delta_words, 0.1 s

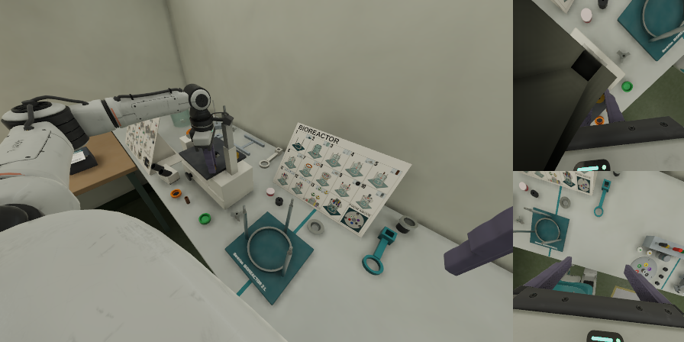R 287 208 36, 0 100 0, 81 0 -59, 128. L -168 427 496, 0 100 0, 7 0 -100, 27. Base. Head 36 42. Camera 1368, 0 67 74, 100 0 0

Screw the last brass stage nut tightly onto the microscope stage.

R right 0 L left 1 away 1 cw 26 close 6 B500500500
